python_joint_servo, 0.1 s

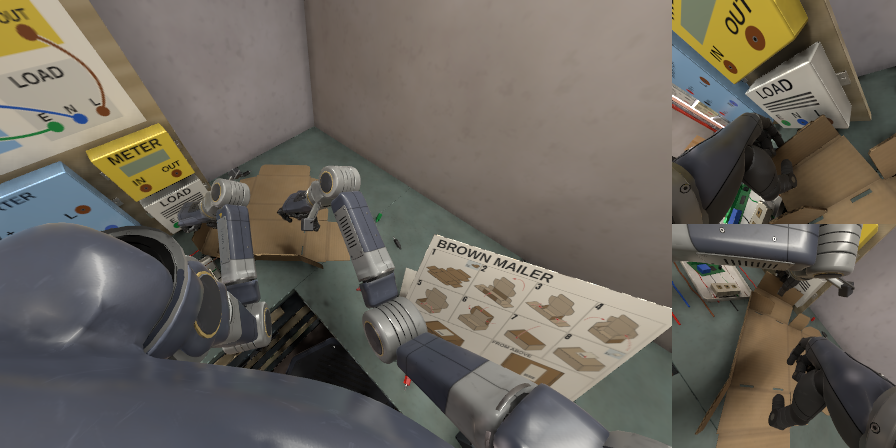R joints -51 47 10 63 18 -82 -43, 406 252 122, 0 0 -100, 4 100 0, 32, tips 16 15 108, 16 79 109, 6 44 74, -10 40 66, -22 39 60. L joints 35 12 -2 100 -47 -92 62, 318 541 94, -7 23 -97, 26 -94 -24, 10, tips 18 -29 107, 18 -65 108, 6 -42 74, -10 -41 62, -22 -40 57. Torso joints 614. Base. Head 20 55. Camera 100 27 664, 53 20 -83, 35 -94 0
right.servo_j([-0.896, 0.817, 0.176, 1.092, 0.316, -1.427, -0.755])
right.gripper.move(0.032)
right.move_thumb(0.016, 0.015, 0.108)
right.move_index(0.016, 0.079, 0.109)
right.move_middle(0.006, 0.044, 0.074)
right.move_ring(-0.010, 0.040, 0.066)
right.move_little(-0.022, 0.039, 0.060)
left.servo_j([0.614, 0.217, -0.043, 1.742, -0.826, -1.598, 1.086])
left.gripper.move(0.010)
left.move_thumb(0.018, -0.029, 0.107)
left.move_index(0.018, -0.065, 0.108)
left.move_middle(0.006, -0.042, 0.074)
left.move_ring(-0.010, -0.041, 0.062)
left.move_little(-0.022, -0.040, 0.057)
torso.move(0.614)
base.move(0.000, 0.000, 0.000)
head.move(0.357, 0.968)

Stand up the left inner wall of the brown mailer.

right.move_thumb(0.015, 0.014, 0.109)
right.move_middle(0.006, 0.044, 0.075)
right.move_ring(-0.010, 0.041, 0.066)
right.move_little(-0.021, 0.039, 0.060)
left.servo_j([0.609, 0.233, -0.043, 1.763, -0.828, -1.626, 1.062])
left.move_thumb(0.018, -0.028, 0.106)
left.move_index(0.017, -0.065, 0.107)
left.move_middle(0.006, -0.044, 0.080)
left.move_ring(-0.010, -0.041, 0.064)
left.move_little(-0.022, -0.040, 0.059)
